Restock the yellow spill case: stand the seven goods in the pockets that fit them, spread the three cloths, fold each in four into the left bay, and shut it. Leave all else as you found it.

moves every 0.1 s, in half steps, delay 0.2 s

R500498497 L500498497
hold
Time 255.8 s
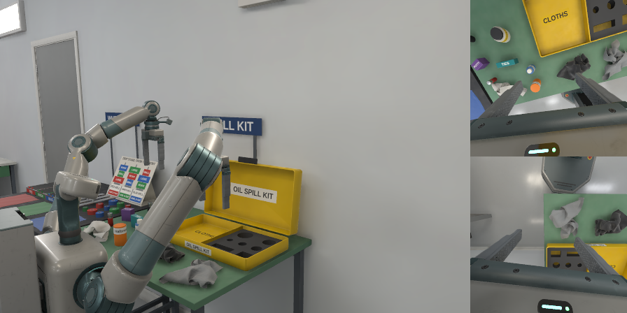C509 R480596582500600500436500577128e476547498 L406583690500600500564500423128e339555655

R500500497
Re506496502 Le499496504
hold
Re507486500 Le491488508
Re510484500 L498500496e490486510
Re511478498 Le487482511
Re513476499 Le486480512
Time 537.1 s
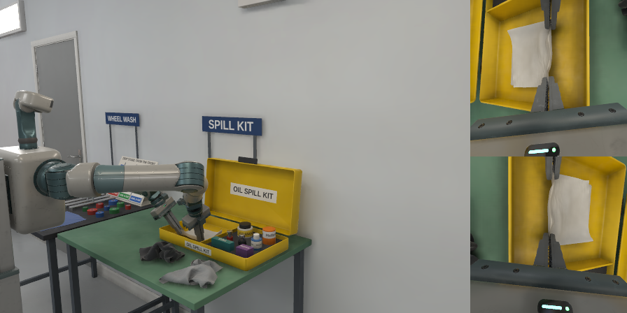C509 R458670684507590544569464562004e459570579 L432669708554584502450534420004e319605742

hold
hold
R497498500500500500515 L498498499500500500514
hold
hold
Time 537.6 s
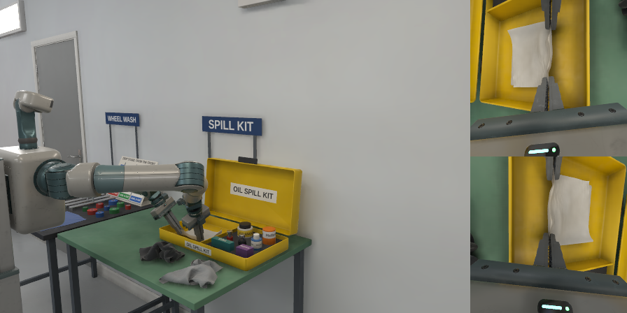C509 R458670684507590544569464562004e459570579 L432669708554584502450534420004e319604742

hold
L496498499
hold
hold
L497498500
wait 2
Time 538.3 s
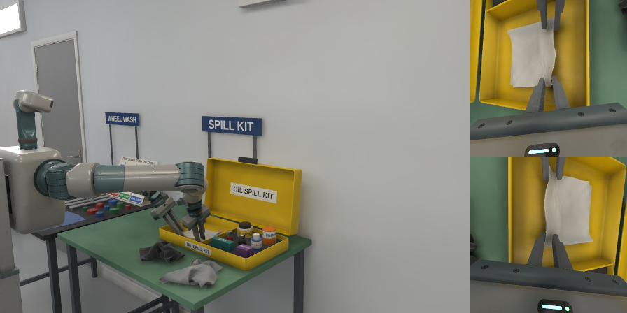C509 R458670684507590544569464562019e459570579 L432669708554584502450534420018e319605742

hold
hold
L496498502
hold
hold
L496496499
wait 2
L497498500
R496492499 L496494499
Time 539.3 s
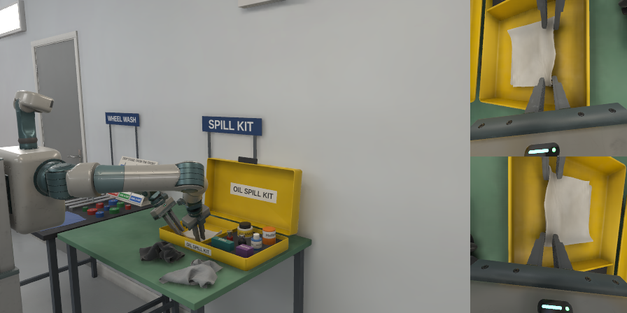C509 R458670684507590544569464562019e459570579 L432669708554584502450534420018e318604742

R494486495 L494488498
R490474493 L490476493
R487460488 L484462488
R482448484 L482448484
R480440483498500499500 L479440485500502500500
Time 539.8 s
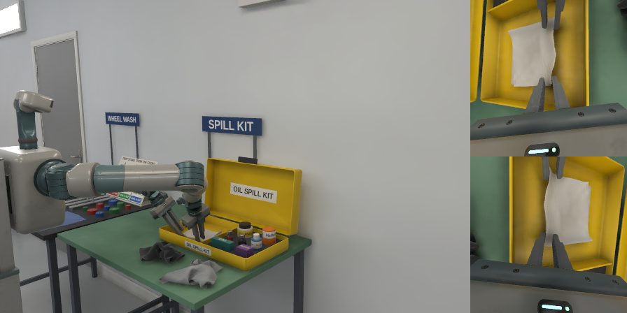C509 R457668684507590544569464562019e459570578 L431668708554584502450534420018e318604743

R480430480494500501500e497458490 L477430483498502503500
R480420480490498503500 L476420482497504508500
R481408479486496505500 L476408482494504511500
R482402477485496507500 L477400481493506512500
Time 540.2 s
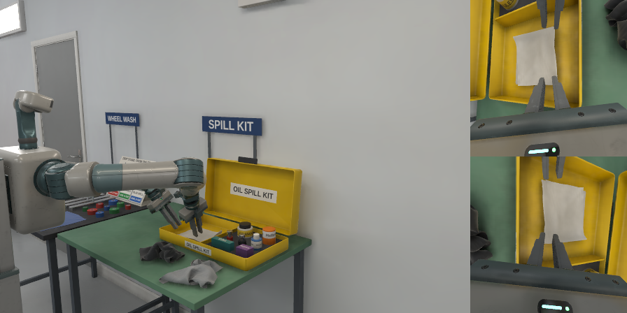C509 R455659681507590543569464563019e459565574 L428659705554584501449533421018e317599745

R482402477485496507500 L477404481492506514500e516430505
R484412478486496505500 L479414482493506512500e516436502
R487430483488498503500 L482432487494506511500
R489450487 L486450492
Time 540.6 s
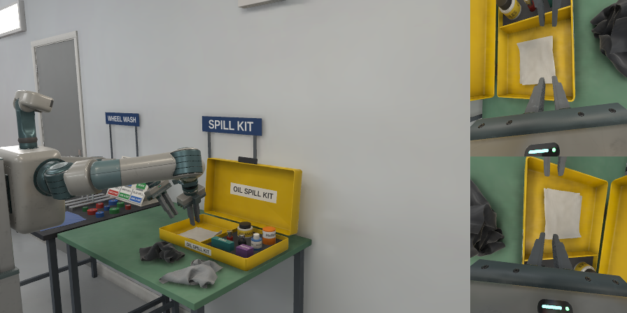C509 R452644678503593537569471566019e458556572 L425644702548588497445528421018e319589746

R492470494 L491468496
R495484496497498500500
L496494499499500502500
hold
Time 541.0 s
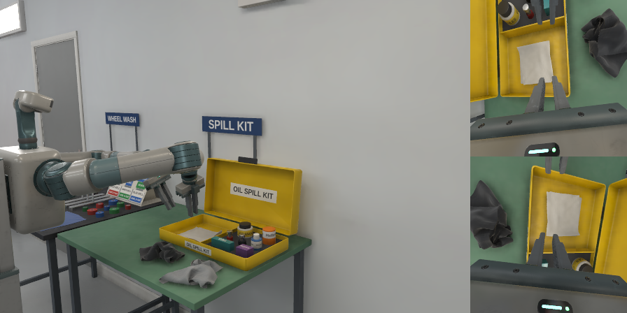C509 R451635675502595532569476568019e457551571 L423634701544590494442523422018e320582747

R497498500500500500500
hold
R496498499
R497498490498502499500 L496500495499500502500
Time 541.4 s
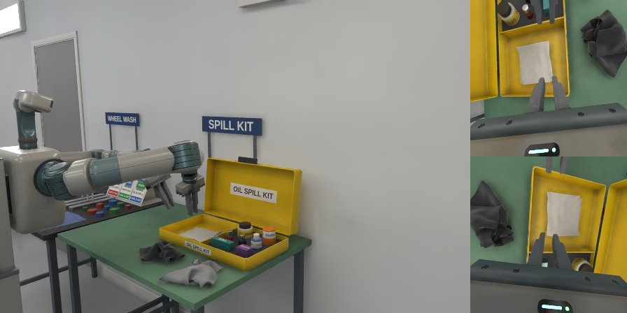C509 R451634675501595532569476569019e457551571 L423634701543590493442522422018e320582747

R498496479497506500500e498494496 L497502488496502505503
R500496460493512502500 L496508472494504511500
R502494440490518503500 L495514459491506516500
R504496416486524505500 L493522442486508522500
R506494398484530505500 L493528432483510527505
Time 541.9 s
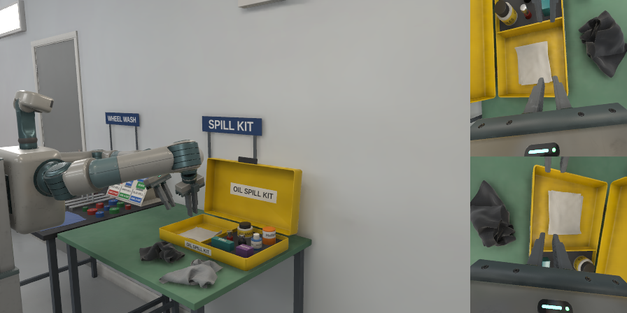C509 R451634673502595530571477567019e457550569 L423635699541591492441520422021e321582746

R507494386482534507500 L491530424480510530500
R506494380481534506500e488500432 L491530421480510530503
R507492379481534506500 L489528420480510530500
R505492379481534506500 L489528420480510530503
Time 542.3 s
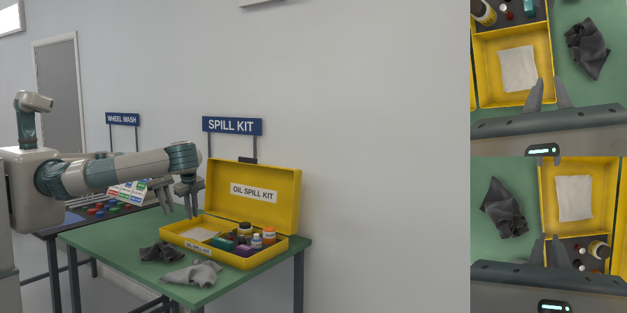C509 R452633658503597522581485557019e455551559 L422639689527595482435504424026e329584740

R505492379480536507500 L491528421479512532500
R506492380480536507500 L491528421479512532500
R506494388481532506500 L490528426481510529500
R502494402482528504500 L491528434484508525500
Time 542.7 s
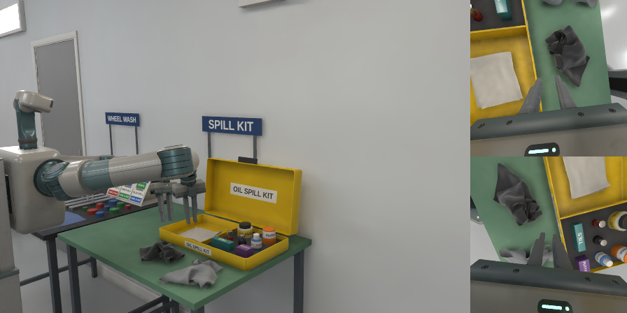C509 R454633638503599512591493541019e453552546 L421644676508595470432484429032e338587732

R501494428486520502500 L490530446487506518500
R497494453490514503500 L489534457492504511503e523522465
R498496476e498516489 L490538470
R498498489e501512498 L489544474
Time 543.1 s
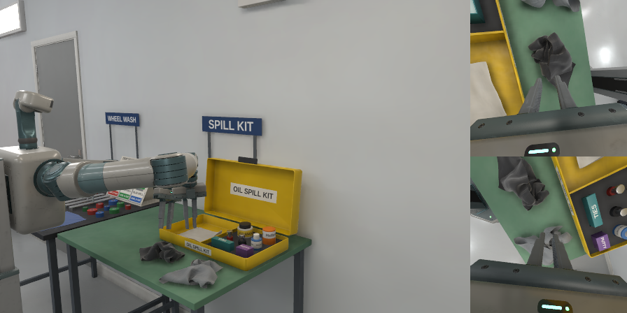C509 R455632621501600503597499526019e449556535 L420649664492592461432466435032e345592722

L488548476
L488548476500500500500
L490540480
L492530484
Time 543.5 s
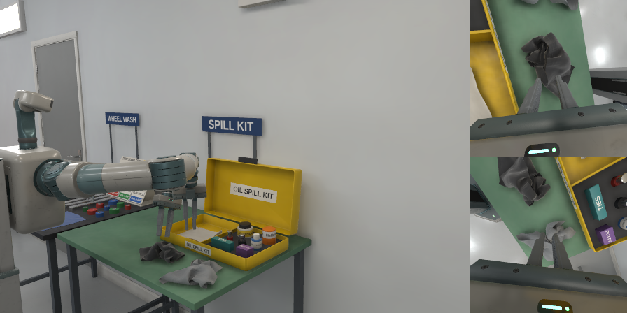C509 R455632618500600500597500523019e449558533 L418656660489591460432464436035e346596719

L494516491
hold
hold
hold
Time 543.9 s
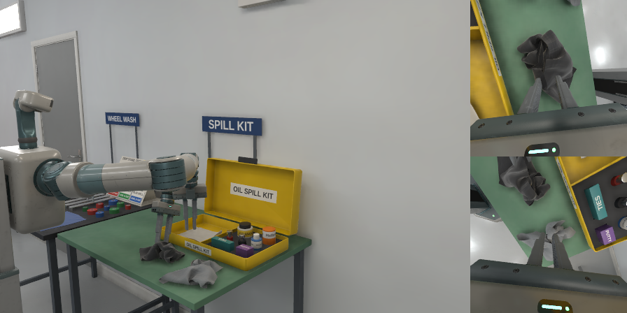C509 R455632618500600500597500523019e449558533 L417662657489591460432464436035e346600718

L495502496
L492504494
L489508492
L488508489
L487508488
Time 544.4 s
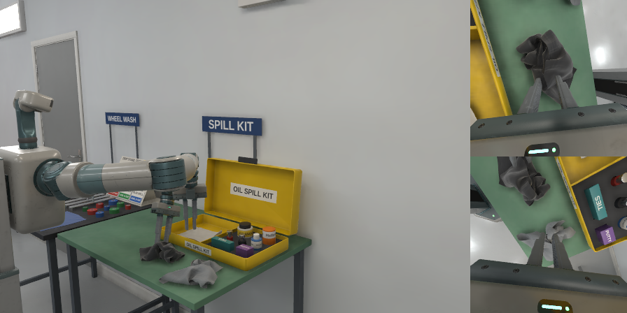C509 R455632618500600500597500523019e449558533 L417663656489591460432464436035e346600718

L488506489
L490504493
hold
hold
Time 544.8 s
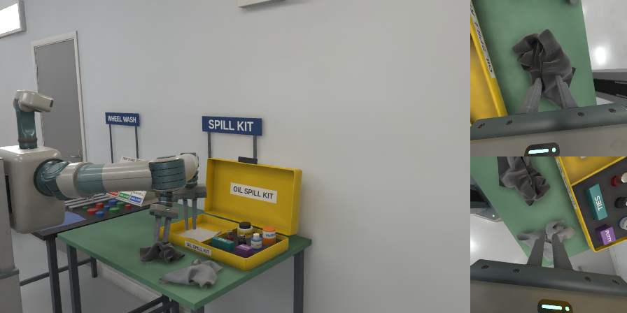C509 R455632618500600500597500523019e449558533 L415665655490591460432464436035e345602718

hold
L499500502500500500495
hold
L500502503500500500495
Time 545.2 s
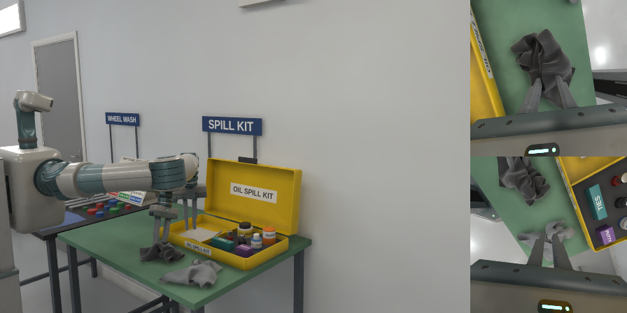C509 R455632618500600500597500523019e449558533 L415665654489591460432464436035e345602718

L502502504500500500495
L502502504500500500495
L502500504500500500495
L502502504500500500495
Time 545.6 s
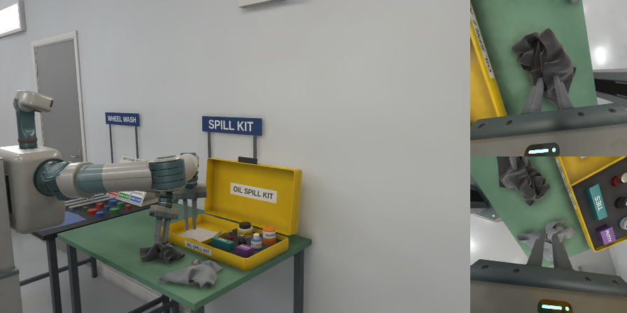C509 R455632618500600500597500523019e449558533 L416666655489591460432464436023e345602718

L504502505500500500495
L502502504500500500495
L500500503500500500495
L497500500501500498496
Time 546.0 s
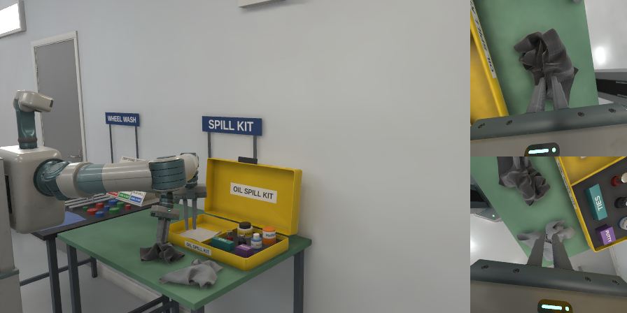C509 R455632618500600500597500523019e449558533 L416666656489591459432463436013e346602717

L498498499501500498497
hold
L497498500500500500497
L497498500
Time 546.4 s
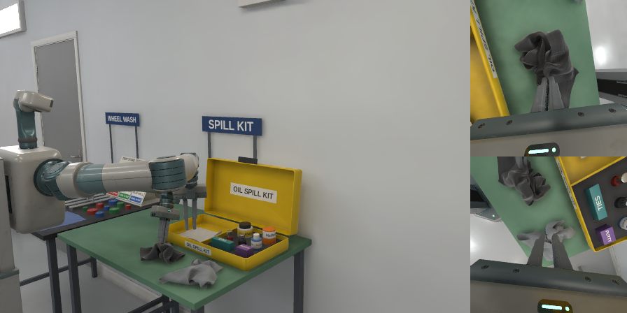C509 R455632618500600500597500523019e449558533 L417667656489591460432464436004e346602717

hold
hold
L494490501
L493480502501500498504
L491460508505498496500
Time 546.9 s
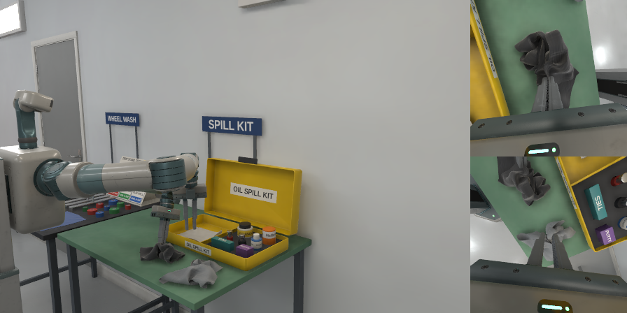C509 R455632618500600500597500523019e449558533 L417667656489591460432464436002e346602717

L489444512508496496500
L487430515511494496500e495448526
L483424517514494495500
L481422519514494495500
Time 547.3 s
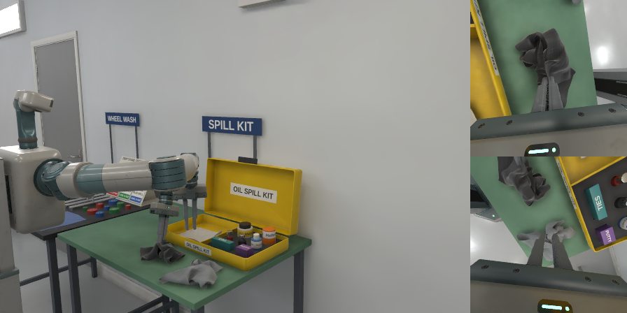C509 R455632618500600500597500523019e449558533 L416662657491592462433466434003e345599720

L480422520512494497500
L478422526514492498500
L475422531514490498500
L470420537516488499500
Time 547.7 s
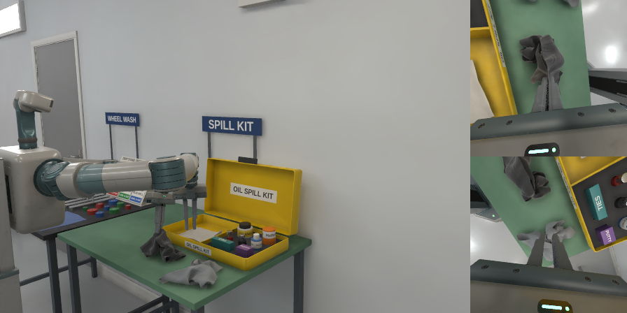C509 R455632618500600500597500523019e449558533 L414650660495595468434473430003e343590725

L466420542517488500500
L464420543517486500500
Re502502504 L464422546519486501500e481428523
L463422547517486500500
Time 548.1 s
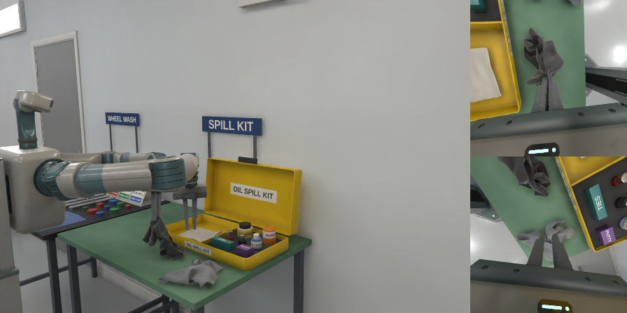C509 R455632618500600500597500523019e449558533 L410637666498597476438480424003e341580729

L463422547519486501500
L462422549517486500500
L461422546519486501500
L462426544517486500500
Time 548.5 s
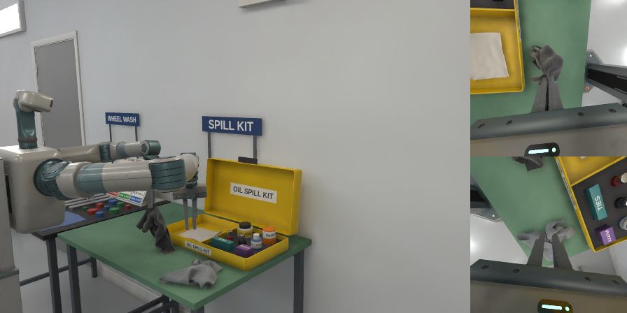C509 R455632618500600500597500523019e449558533 L404624673500599486445488417003e337569734

L466434540516486502500
L475448531512490501500
L481462523509492502500
hold
